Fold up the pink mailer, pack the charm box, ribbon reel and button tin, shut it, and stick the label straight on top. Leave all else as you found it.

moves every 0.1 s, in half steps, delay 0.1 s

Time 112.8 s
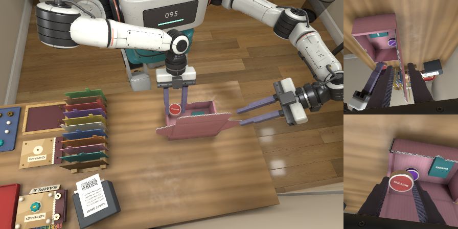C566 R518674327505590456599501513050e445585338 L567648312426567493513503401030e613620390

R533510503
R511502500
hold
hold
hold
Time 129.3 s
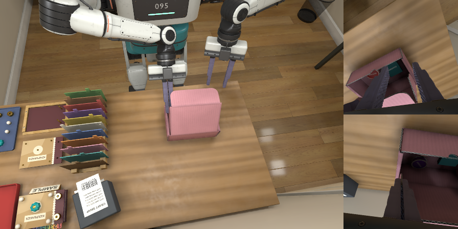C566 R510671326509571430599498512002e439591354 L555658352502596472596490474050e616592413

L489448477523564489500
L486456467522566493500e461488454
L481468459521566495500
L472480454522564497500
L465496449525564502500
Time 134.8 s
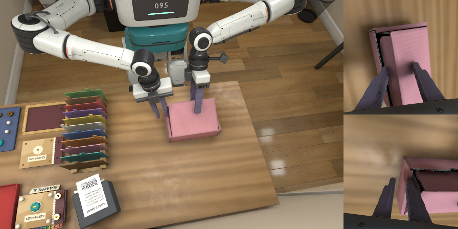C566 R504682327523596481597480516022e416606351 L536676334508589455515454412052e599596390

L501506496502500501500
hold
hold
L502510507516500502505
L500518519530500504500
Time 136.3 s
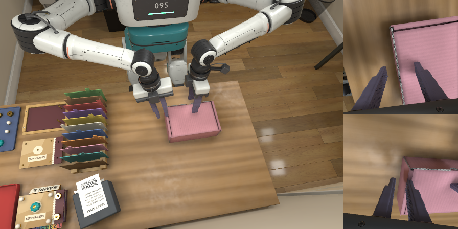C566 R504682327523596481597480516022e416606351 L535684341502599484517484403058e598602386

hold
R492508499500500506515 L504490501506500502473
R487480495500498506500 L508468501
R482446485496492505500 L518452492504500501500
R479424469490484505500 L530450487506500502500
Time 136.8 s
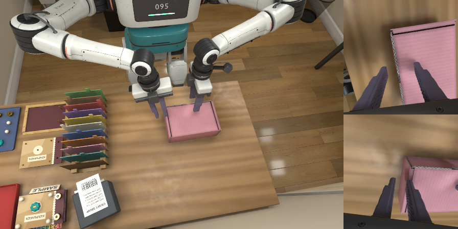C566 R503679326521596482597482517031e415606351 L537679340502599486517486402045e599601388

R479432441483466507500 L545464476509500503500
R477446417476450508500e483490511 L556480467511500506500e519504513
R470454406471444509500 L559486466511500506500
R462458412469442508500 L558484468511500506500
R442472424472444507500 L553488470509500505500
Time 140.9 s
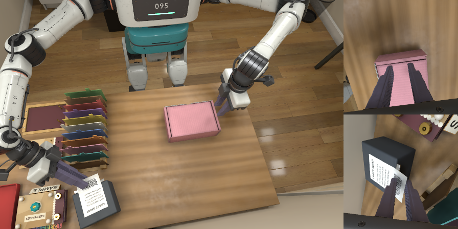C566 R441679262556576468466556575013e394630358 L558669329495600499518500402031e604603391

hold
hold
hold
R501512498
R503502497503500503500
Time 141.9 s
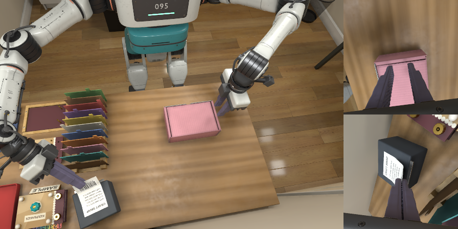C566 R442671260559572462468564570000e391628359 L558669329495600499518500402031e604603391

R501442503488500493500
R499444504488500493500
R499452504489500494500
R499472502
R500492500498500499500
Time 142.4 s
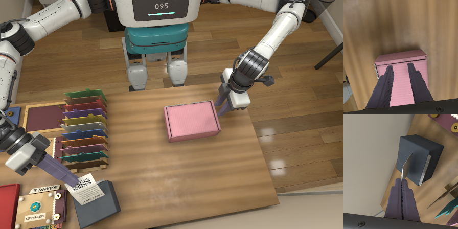C566 R442657260562564454472573563000e386626364 L558669329495600499518500402031e604603391

R502500501
hold
R504500501498498499500
R529498508498494499500
R558498517498490499500
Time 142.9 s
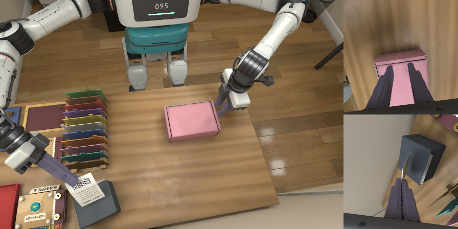C566 R443657261563563454471573562000e385625364 L558670329495600499518500402031e604603391

R584496526498486499500
R595496530498484499500
R599494531497482497500
R601496532497482497500e524492481
R600496534499482497500e526492482
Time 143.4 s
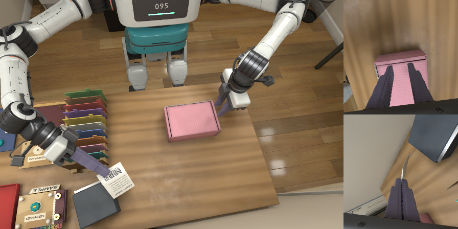C566 R467656268570561462464575555000e388626361 L558670329495600499518500402031e604603391

R598494540498478499500
R593498548498472499500
R588504557499464497500
R581504570499458497500
R575506576500454500500
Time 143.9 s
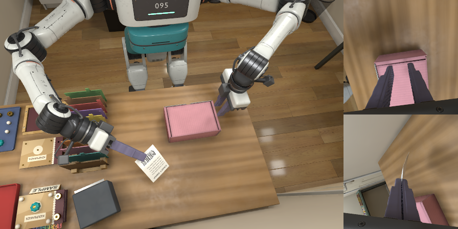C566 R493655281578560481452576543000e397626356 L558670329495600499518500402031e605603391

R571506581500450500500
R568506582500450500500
R566508581500450500500
R567510579500450500500
R567512575502452501500e580500478
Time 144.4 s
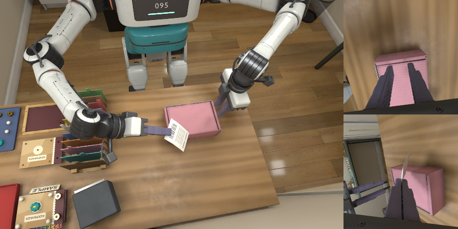C566 R512657303578560518438576516000e411629349 L558670329495600499518500402031e605603391

R564514572502452501500e587496482
R560518564500454500500
R553526555500460500500
R532536535500476500500
R510544512500492500500
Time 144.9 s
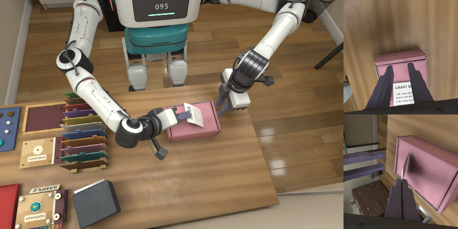C566 R528663321564560549436576490000e435630345 L558669329495600499518500402031e604603391

R492542499
R486538497
R486532497500500500500
R488528498
R491524497
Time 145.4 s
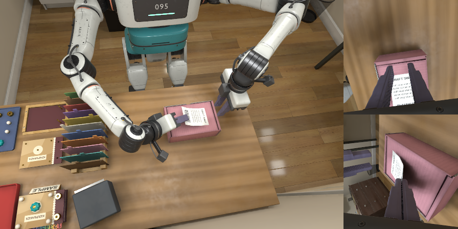C566 R526673321563560550437577489000e436635345 L558670329495600499518500402031e604603391

R492522497
R494514498
R496506499
hold
hold
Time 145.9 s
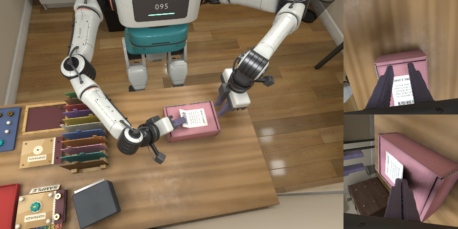C566 R524677320563560550437577489000e435638345 L558670329495600499518500402031e604603391

L478508496
L457516491
L443520488
L440522489
L438524488e460498471
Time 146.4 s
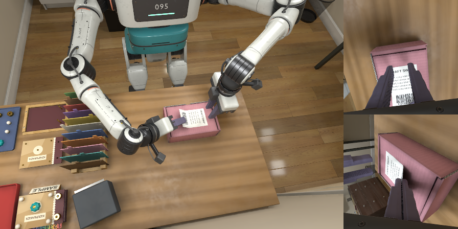C566 R524677320563560550436576489000e435638345 L548673327495600499517500402031e600604387

L440524489e458500470
L452526491500500500500
L468528495
L484524496
L496520499
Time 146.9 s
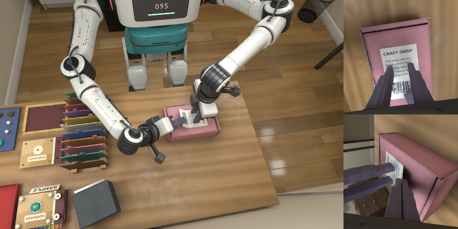C566 R524677320563560550436576489000e435637346 L536680325495600500518501402031e590605380

L500518500
L501516503
L501516503
hold
hold
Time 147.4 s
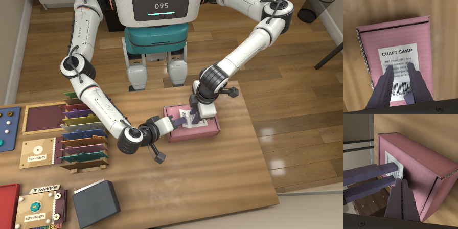C566 R524677321563560549436576489000e435637346 L535682325495600498518499402030e591607380

R502498501501500498515
hold
hold
hold
hold
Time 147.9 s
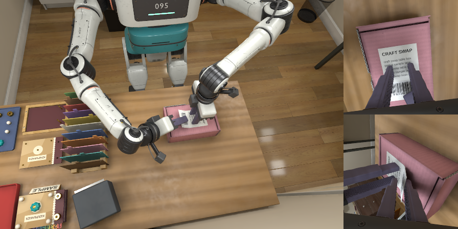C566 R525677321564560549437577488015e434638346 L535682325495600498518499402030e591607380

hold
R494498494
R486488486
R479480482
R477480481
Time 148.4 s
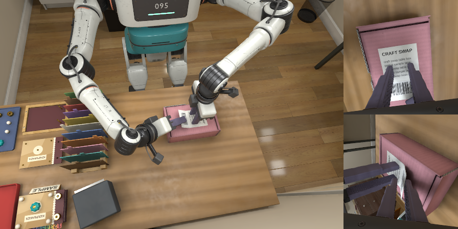C566 R522675319564559549437577489015e434637345 L535682325495600498518499402030e591607380

R479490486495504502500 L501506503
R482506498486514503500 L501490503
R482516508482522504500 L489482500
R483518513478524503500 L466484494
R485518514478522503500 L450496491
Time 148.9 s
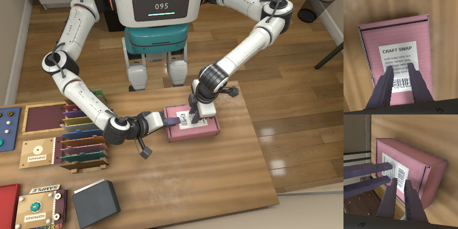C566 R517675318567566535434574488015e421636347 L534679325495600499518500402031e590606380

R485520514478522503500 L445500489
R487520512482518502500 L458506493
R492522510489510500500 L480514497
R501526504496504501500e487500506 L499520497
R502532505 L503520499
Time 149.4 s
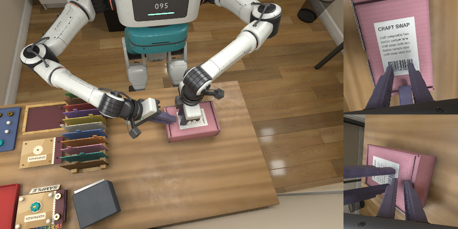C566 R514679321570570512431571487014e404635352 L524681323495600499518500402031e581607375

R502534505 L500516500
L500516500
L512516502
L532514505
L554514509
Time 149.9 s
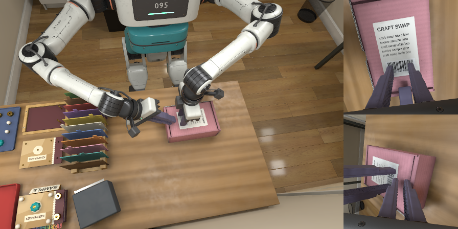C566 R514680321571570511432572487012e403635353 L524682323494600498517499401031e582607375

L568514512
L569514510
L569514510e537496522
L569512510
L566512511
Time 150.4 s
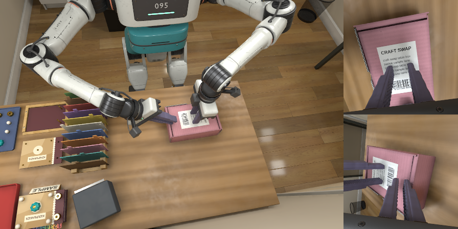C566 R515680321572569511433573487011e403635353 L538682326493600497516498401030e593607381

L550512507
hold
L516512502
hold
hold
R489508500504500508539 L511490500503498497540
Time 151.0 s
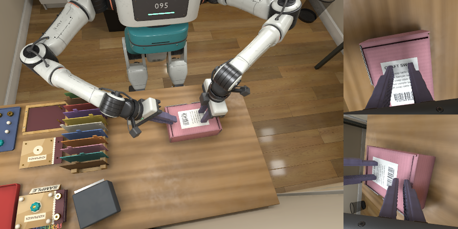C566 R515680321572569511433573487011e403635353 L544682327494600498517499401030e598607384

R483486500 L512470502
R477458498 L516448508500502500500
R475436498 L529438519498506499500
R468428495 L546440531496508499500
R458424491 L557444537494510500500
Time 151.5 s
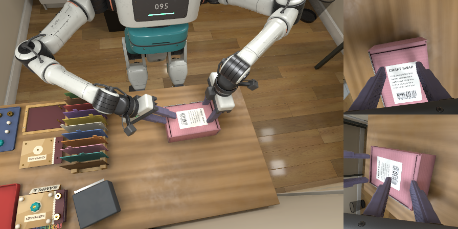C566 R511672320570571512430571488050e401631353 L549672329495600498515499401071e600603388

R454422492 L562444539494510500500
R456426493e481468512 L562444539496510501500
R462438493e486472510 L560446539496512501500
R470452494e491480507 L559450538496512501500
R484476498 L548458532496510501500
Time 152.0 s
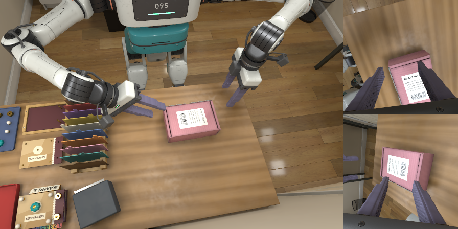C566 R499652318570571512430571488050e396623356 L565656339494600492505493400070e614599404

L534468523
L519484511498502499500
R501502498
hold
hold
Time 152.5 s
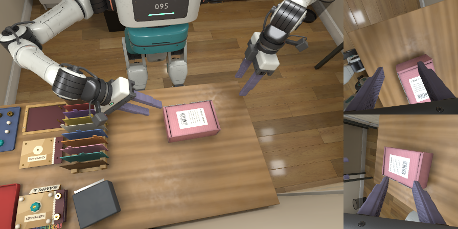C566 R497648318569571512430571488050e396622357 L573649344493599489500489401070e619600412

hold
hold
hold
hold
hold
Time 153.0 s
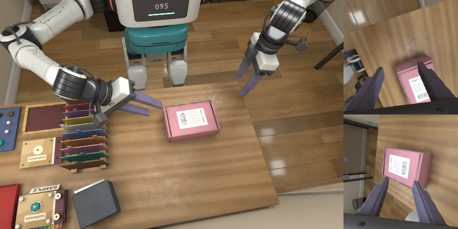C566 R497648318569571512430571488050e396622357 L573649344493599490500490401070e619600412

hold
hold
hold
hold
hold
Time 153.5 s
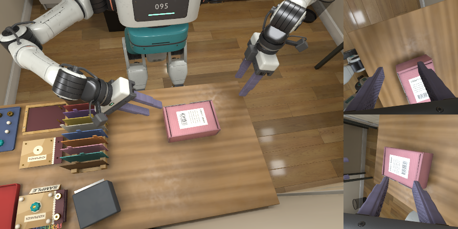C566 R497648318569571512430571488050e396622357 L573649344493599490500490401070e619600412

done
